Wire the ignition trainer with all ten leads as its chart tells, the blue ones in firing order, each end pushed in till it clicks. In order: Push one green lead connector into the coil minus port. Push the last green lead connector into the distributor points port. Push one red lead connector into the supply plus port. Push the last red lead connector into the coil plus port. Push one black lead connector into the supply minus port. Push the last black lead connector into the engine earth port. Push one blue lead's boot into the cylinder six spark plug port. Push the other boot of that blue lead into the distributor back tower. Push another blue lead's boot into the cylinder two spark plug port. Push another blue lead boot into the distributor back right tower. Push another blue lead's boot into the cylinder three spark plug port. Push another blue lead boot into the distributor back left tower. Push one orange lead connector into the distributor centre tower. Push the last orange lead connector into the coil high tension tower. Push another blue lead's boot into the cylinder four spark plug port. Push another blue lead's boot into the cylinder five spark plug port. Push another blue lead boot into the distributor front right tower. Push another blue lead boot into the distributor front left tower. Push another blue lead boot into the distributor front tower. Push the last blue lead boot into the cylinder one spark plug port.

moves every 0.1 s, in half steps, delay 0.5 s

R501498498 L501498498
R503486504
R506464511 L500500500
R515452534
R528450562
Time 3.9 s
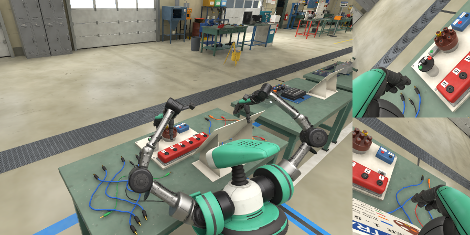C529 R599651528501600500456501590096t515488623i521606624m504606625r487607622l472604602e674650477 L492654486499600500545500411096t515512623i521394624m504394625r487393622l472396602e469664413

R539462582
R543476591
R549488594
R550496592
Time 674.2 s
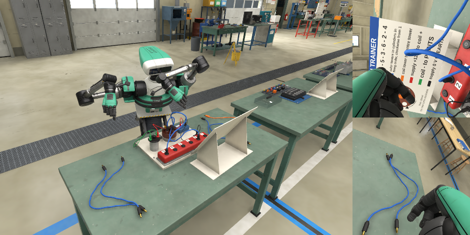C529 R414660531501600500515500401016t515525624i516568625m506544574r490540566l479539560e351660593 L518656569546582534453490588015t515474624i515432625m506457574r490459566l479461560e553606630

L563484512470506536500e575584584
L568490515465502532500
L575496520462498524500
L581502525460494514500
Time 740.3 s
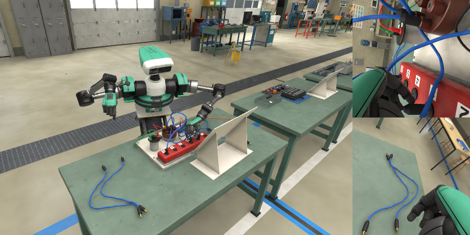C529 R414661531501600500515500401016t515525624i516568625m506544574r490540566l479539560e351661592 L533704547504581441599504513016t519476624i515433625m507457574r490460570l479461559e589663651

Lt500496500i500502500m500499501r500501497
Lt501496500i500501500r500501497
Lt500496500i500499500r500501497
Lt500495500i500500499
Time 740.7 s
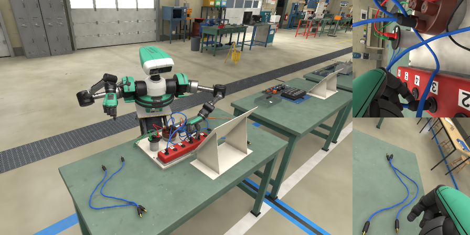C529 R415660531500600500515500401016t515525624i516568625m506544574r490540566l479539560e351661592 L534702546503581441600499503019t515478625i515431626m506457574r490459570l479461560e589662649

Lt500496500i500501500
Lt500496500i500499500
Lt500496500
Lt500496500
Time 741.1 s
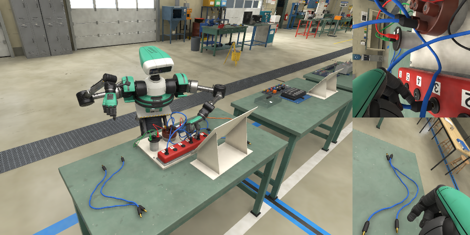C529 R414660531500600500515500401016t515525624i516568625m506544574r490540566l479539560e351661592 L533701546502581441600499503013t515472624i515432626m506457574r490459567l479461560e588662649

Lt500496500
Lt500496500
Lt500496500
Lt500496500
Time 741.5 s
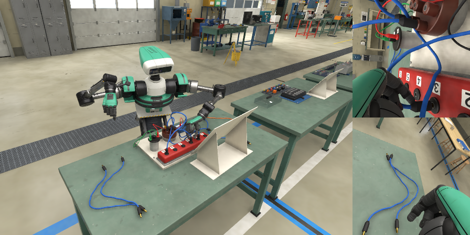C529 R414660531500600500515500401016t515525624i516568625m506544574r490540566l479539560e351661592 L533701546502581441600499503008t515467624i515431625m506457574r490459566l479461560e588662649

Lt500496500
Lt500498500
Lt501490496i501510498m500500499r500500499l500500499
Lt502478490i503523493m500500497r500500497l500500497
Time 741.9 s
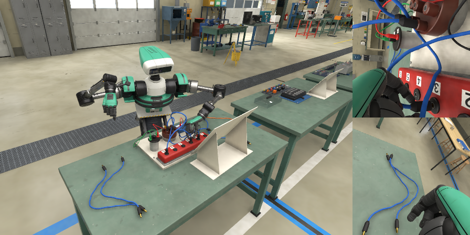C529 R414661531500600500515500401016t515525624i516568625m506544574r490540566l479539560e351661592 L533701546502581441600499503004t515462624i515431625m506457574r490459566l479461560e588662649

Lt504467482i505533486
Lt505465480i506534484m500500497r500500497l501500497
Lm500500497r500500497l501499498
Lm500500497r500500497l501499498
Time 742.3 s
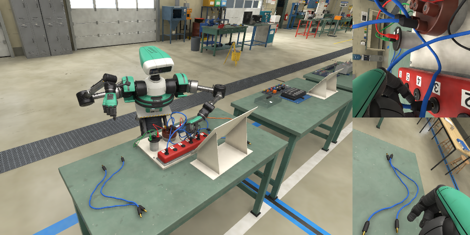C529 R414661531500600500515500401016t515525624i516568625m506544574r490540566l479539560e351661592 L533701546502581441600499503000t515459625i515432625m506457574r490459566l479461559e588662649

Lm500500497r500500497l500500498
Lm500500497r500500497l500500498
hold
Lm500500497r500499497l500499498
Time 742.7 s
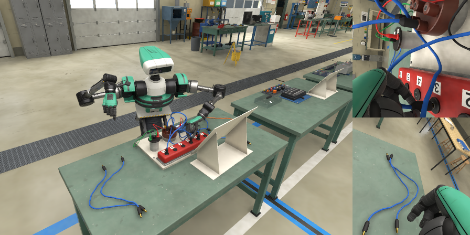C529 R414661531500600500515500401016t515525624i516568625m506544574r490540566l479539560e351661592 L533701546502581441600499503000t515458624i515435624m506457570r490460562l479460556e588662649

hold
L500502500500504500500
L501504498500510500500m500499498r499499499l500499499
L501506498500516500500
L501508498500516500500e497500488
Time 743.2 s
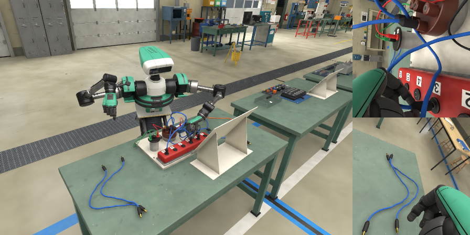C529 R414661531500600500515500401016t515525624i516568625m506544574r490540566l479539560e351661592 L533701546502581441600499503000t515458624i515435624m506456565r491459558l479459552e588662649

L501510498502516501500r500499499e497498488
L501512498503516499500
L501514498501518498500
L500516500500518500500
L500518500502516501500
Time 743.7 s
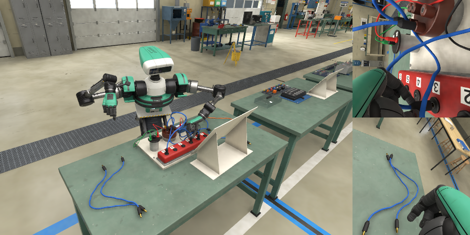C529 R414661531500600500515500401016t515525624i516568625m506544574r490540566l479539560e351661592 L533701546497580441600499495000t515457624i515435624m506455563r490458557l478458551e588663648

L501520498503516499500
L501520498503518499500
L501522498503518499500
L501524498503512499500
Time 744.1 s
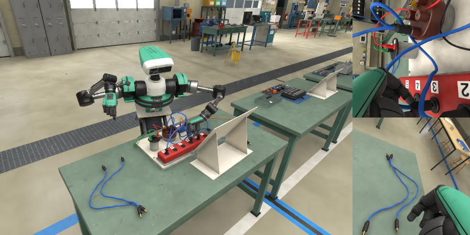C529 R414660531500600500515500401016t515525624i516568625m506544574r490540566l479539560e351661592 L533702546490580441598499483000t514457624i515435624m506455563r490458556l478458551e587663645

L501526498
L501528498504502497500
L501530498
L501530498
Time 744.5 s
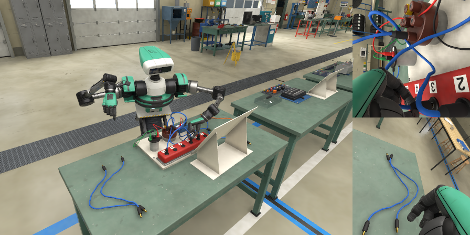C529 R414661531501600500515500401016t515525624i516568625m506544574r490540566l479539560e351661592 L533702546483580442596500471000t513457623i515435624m506455563r490458556l478458551e586664642

hold
hold
hold
hold
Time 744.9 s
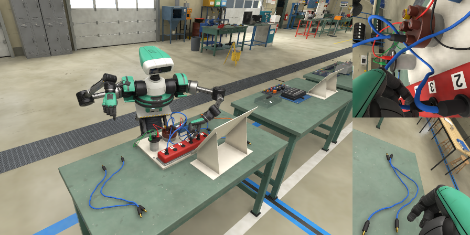C529 R414660532501600500515500401016t515525624i516568625m506544574r490540566l479539560e351661592 L533702546481580443595500468000t513457623i515434624m506455563r490458556l478458551e586665642

L504530497505496503500
L505532498506490510500
L506532496509486513500
L508534497509486513500
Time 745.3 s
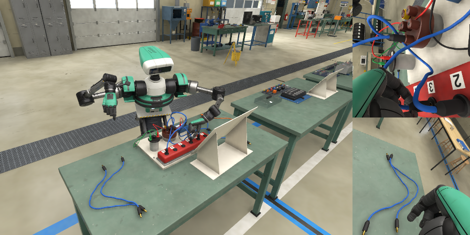C529 R414660531501600500515500401016t515525624i516568625m506544574r490540566l479539560e351661592 L533702546481580443595500468000t511457623i515434625m506455563r490458556l478458551e586665642

L509534495506488510500
L506534496506488507500
L504528495
L504524495503496499500
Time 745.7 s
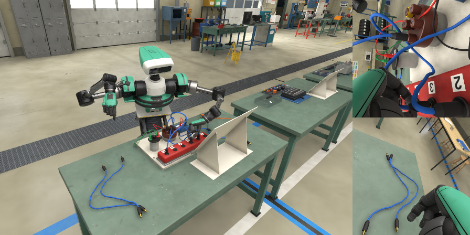C529 R414660532501600500515500401016t515525624i516568625m506544574r490540566l479539560e351661592 L534703546479580444596507474000t509456623i515434624m506455563r490458556l478458551e587666643

hold
hold
L505514494t510472485i506532487m500500501r500500501
L505506494t508489495i503520494m500501505r500500503l500500502
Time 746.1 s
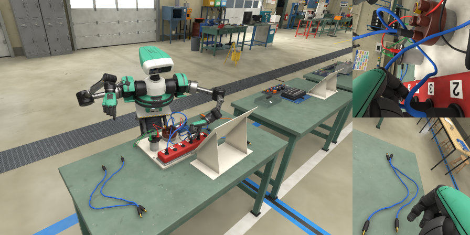C529 R414660532501600500515500401016t515525624i516568625m506544574r490540566l479539560e351661592 L534704546477579444597515481000t508456622i515433625m506455563r490458556l478458551e587667646

L505504494t507510501i501505500m500501508r500502508l501502504
Lt505517502i500500501m500501506l501503507
Lt505519502i500500501m500500505r500501503
Lt501513501m500500504r500500502l500501504
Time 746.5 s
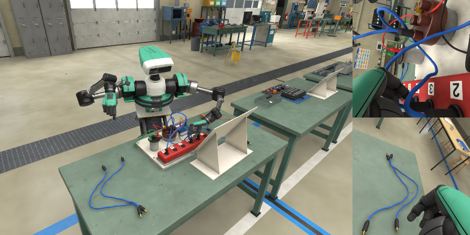C529 R414660532501600500515500401016t515525624i516568625m506544574r490540566l479539560e351661592 L534704546477580444597515482000t509456622i515433625m506455563r490458556l478458551e587667646

Lt500504500m500499505r500500502
Li501503499m500499505
L503500504t500502500i501500499m500498505r500500502
L503496508t500503500
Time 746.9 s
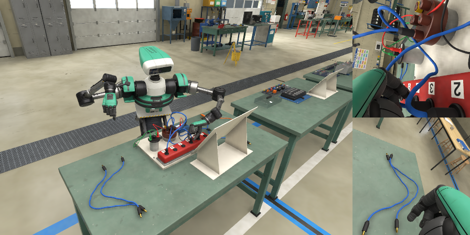C529 R414661531501600500515500401016t515525624i516568625m506544574r490540566l479539560e351661592 L534704546478580444597514482012t515470624i515430626m506457570r490460563l479461557e587667645

L502494510
L502492510
L502490510i500503499m500499500
L502492510i500503499
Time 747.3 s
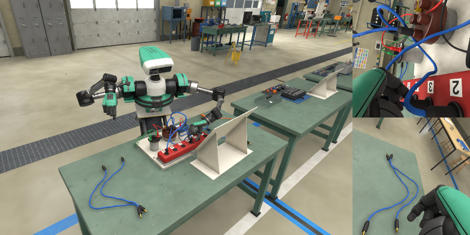C529 R414660531501600500515500401016t515525624i516568625m506544574r490540566l479539560e351661592 L535705546478580444597514482018t515475624i515428626m506457576r490460565l479461559e587667646

L502494510i500501500
L502494510m500500499
L502492510i499499501m500501498
L500492509t500505500i499495500
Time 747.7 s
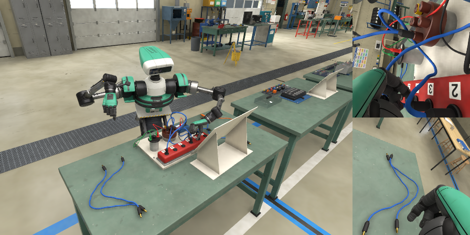C529 R414660531500600500515500401016t515525624i516568625m506544574r490540566l479539560e351661592 L536703548478580444597514482021t515478624i515429625m506456577r490460566l479461559e588666648

L500492509t500510500i500489500
L500492509t500515500i500485500
L498492508t500514500i500486500m500500499
L498492508e502490505
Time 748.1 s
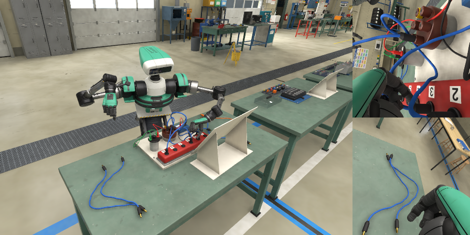C529 R414661531500600500515500401016t515525624i516568625m506544574r490540566l479539560e351661592 L536702550478580444597514482021t515478624i515429625m506456576r490460566l479461559e588666650

L498492508
L498492508
L498492508
L498490508
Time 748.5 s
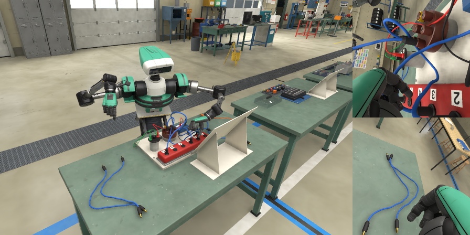C529 R414661531500600500515500401016t515525624i516568625m506544574r490540566l479539560e351661592 L536700552478580444597514482041t515491624i515414626m506456575r490460566l479461559e589665652

L498490508
L498492508
L498492508
L498492508
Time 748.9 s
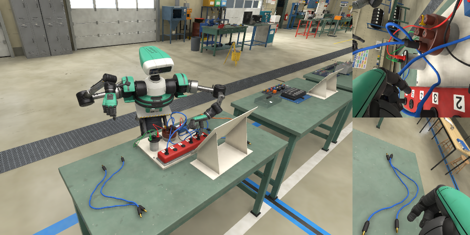C529 R414661531500600500515500401016t515525624i516568625m506544574r490540566l479539560e351661592 L536698554478580444597514482048t515496624i515411625m506456574r490460566l479461559e589664653

L498492508
L498492508
L498492508
L498492508
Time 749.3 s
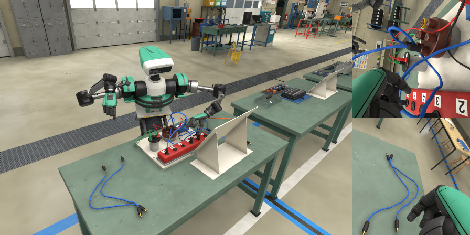C529 R414661531500600500515500401016t515525624i516568625m506544574r490540566l479539560e351661592 L535696555478580444597514482048t515496624i515411625m506456574r490460566l479461559e589663655

L498492508
L498490508
L498490508
L497490505
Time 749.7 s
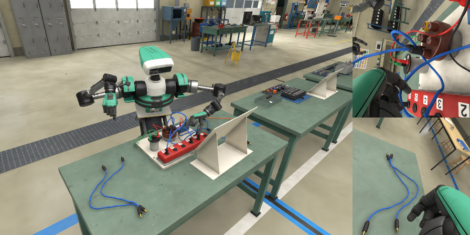C529 R414661531500600500515500401016t515525624i516568625m506544574r490540566l479539560e351661592 L535695557478580444597514482048t515496624i515411625m506456574r490460566l479461559e590663656

L497488505
L497488505
L497488505
L496490505501500498500
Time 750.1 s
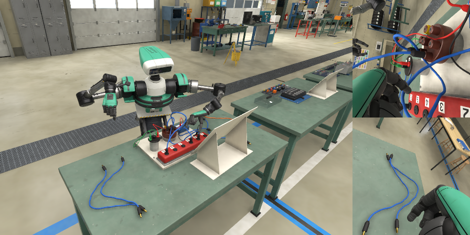C529 R414661531500600500515500401016t515525624i516568625m506544574r490540566l479539560e351661592 L535693558478580444597514482048t515496624i515411625m506456574r490460566l479461559e590662657

L496490505
L497490505
L497490505
L497490505
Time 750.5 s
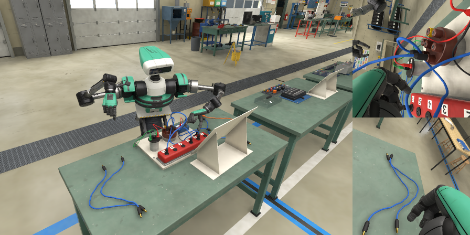C529 R414661531500600500515500401016t515525624i516568625m506544574r490540566l479539560e351661592 L534690559478580444597514482048t515496624i515411625m506456574r490460566l479461559e590662658

L497490505
L497488505
L497488505
L497488505
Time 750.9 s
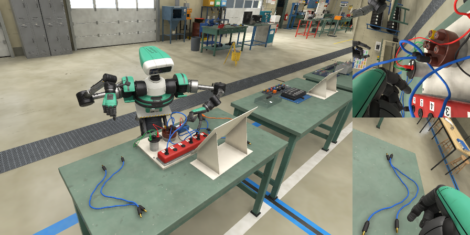C529 R414661531500600500515500401016t515525624i516568625m506544574r490540566l479539560e351661592 L533688560479580445597514482048t515496624i515411625m506456574r490460566l479461559e590661658

L496490505
L496490505
L497490505
L497490505
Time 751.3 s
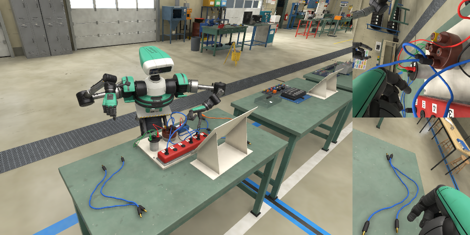C529 R414661531500600500515500401016t515525624i516568625m506544574r490540566l479539560e351661592 L533686562479580445597514482048t515496624i515411625m506456574r490460566l479461559e590661659

L498488504
L496488503
L496488503
L496488503
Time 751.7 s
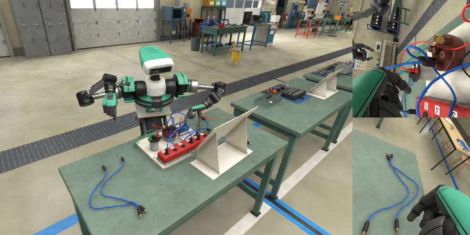C529 R414661531500600500515500401016t515525624i516568625m506544574r490540566l479539560e351661592 L532684563479580445597514482048t515496624i515411625m506456574r490460566l479461559e590660660

L498488504
L498488504
L498488504
L498490504
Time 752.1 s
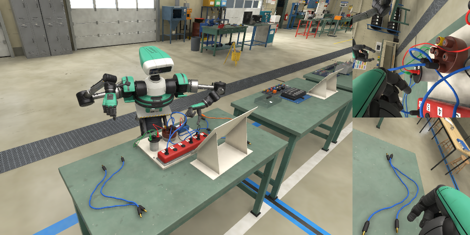C529 R414661531500600500515500401016t515525624i516568625m506544574r490540566l479539560e351661592 L531682563479581445597514482048t515496624i515411625m506456574r490460566l479461559e590660660

L496490503
L496488503
L498488504
L498490504
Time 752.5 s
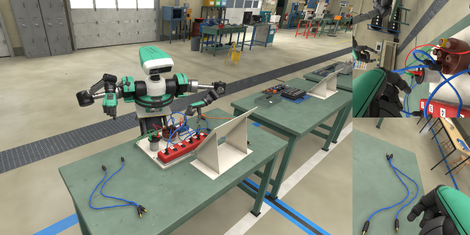C529 R414661531500600500515500401016t515525624i516568625m506544574r490540566l479539560e351661592 L531679564479580444597514482048t515496624i515411625m506456574r490460566l479461559e590659660

L498488504
L496488503
L496488503
L498488504
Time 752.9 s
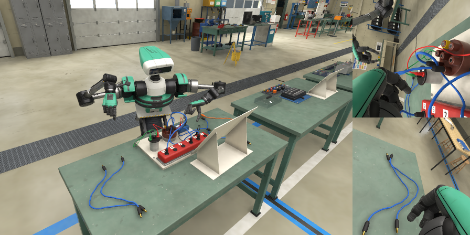C529 R414661531500600500515500401016t515525624i516568625m506544574r490540566l479539560e351661592 L531677564479580445597514482048t515496624i515411625m506456574r490460566l479461559e590659660

L498488504
L498492504e500492504
L499496502
L500498500
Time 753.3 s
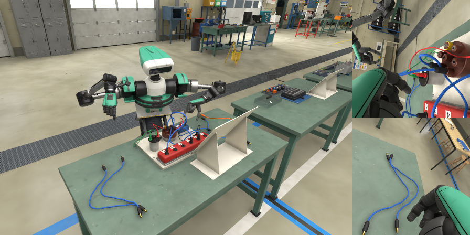C529 R414661531500600500515500401016t515525624i516568625m506544574r490540566l479539560e351661592 L530675565479580445597514482048t515496624i515411625m506456574r490460566l479461559e590658660

hold
Lt500499500i500501500
L500488500t500493500i500506500
L499468502t500488500i500512500
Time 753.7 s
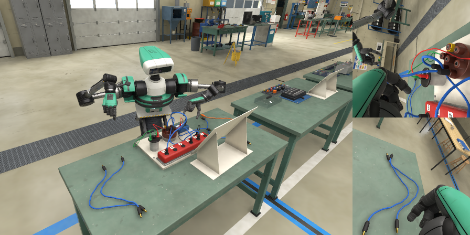C529 R414660531500600500515500401016t515525624i516568625m506544574r490540566l479539560e351660592 L530673566479580444597514482048t515496624i515411625m506456574r490460566l479461559e590657660

L499446502t500488500i500512500
L500430500t500489500i500512500
L500428500t500491500i500511500
R500500500 L500434500t500492500i500505500
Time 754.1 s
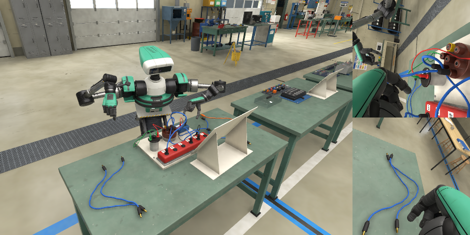C529 R414661531500600500515500401016t515525624i516568625m506544574r490540566l479539560e351660592 L530672565479580445597514482045t515494624i515412625m506456574r490460566l479461559e590657660

L500448500t500502500
L500464500t501491498i502512497m500500499r500500499l500500499e498486490
L500480500t500498500i500502500m500500501r500501500l500500501e499490497
L499492502t501492499i501507499m500500499r500500499l501500500e500496500
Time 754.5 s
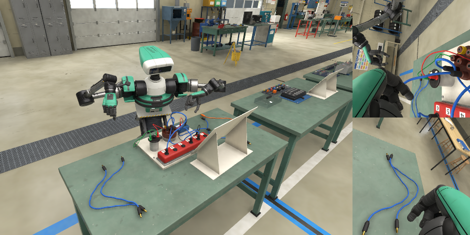C529 R414661531500600500515500401016t515525624i516568625m506544574r490540566l479539560e351660592 L530659565479580445597514482024t515480624i515428626m506456574r490460566l479461559e590654656

Lt501482495i502516495m500500497r500500497l500499498
Lt499501501i499497501m500500501r500499500l500499500
Lm500500502r500500501l500500501
R499494502e499494502 L500492500t499511503i498487503m500500502e497504496
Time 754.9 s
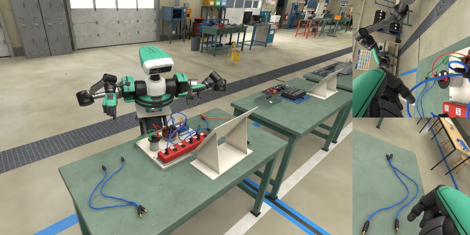C529 R414661531500600500515500401016t515525624i516568625m506544574r490540566l479539560e351661592 L530651565479580445597514483012t515474624i516436624m506456574r490460566l479461559e589652653

R499478502e502486501 L501478503e497506488
R498462504498500499500e507478499 L500462504498500499500e492502483
R500450504e511472496 L500452504e489494481
R501442503e514464493 L501442503e486486478
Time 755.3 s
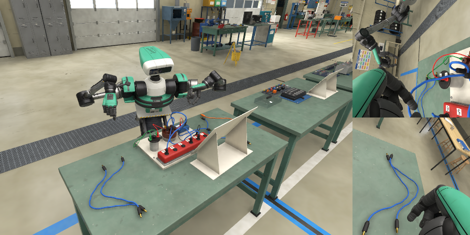C529 R414661531500600500515500401016t515525624i516568625m506544574r490540566l479539560e351661592 L530650566479580445597514482009t515470624i516436625m506456574r490460565l479460559e589651653

R499450502e511464496 L500452500e486484482
R501460498e508466502 L501462498e486482487
R501458498e508464502 L501458498500500500500e484482486
R500458500e508462502 L501458498e484480488
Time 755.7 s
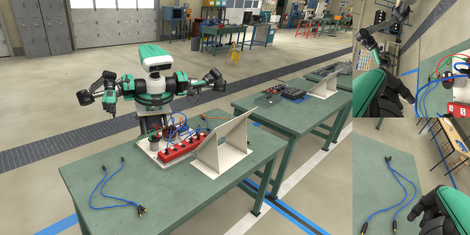C529 R414653531501600499515499401016t515525624i516568625m506544574r490540566l479539560e353657591 L529642566479580444597513482016t515474625i515432625m506456574r490460566l479461560e588651650

R500458500e508464502 L501458498e483480485
R501460498e509468500 L501462498502500501500e480486482
R502468496e508472502 L501470498e479492483
R502486496e505480504 L502486496e479500488
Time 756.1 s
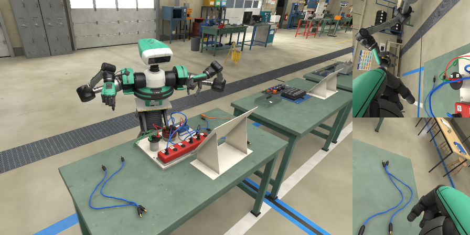C529 R414644532501600500515500401016t515525624i516568625m506544574r490540566l479539560e354651591 L529634566479580444597513482016t515474625i515432625m506456574r490460566l479461560e585648647

Re504494502 Le486508491
L500502500
hold
hold
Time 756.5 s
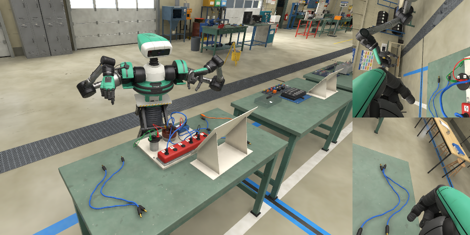C529 R414635531501600500515500401016t515525624i516568625m506544574r490540566l479539560e357642591 L530624566478580444597514482016t515474625i515432625m506456574r490460566l479461560e580644643

hold
L504506506503504493500
L511518514506510483500
L521538525507516475500
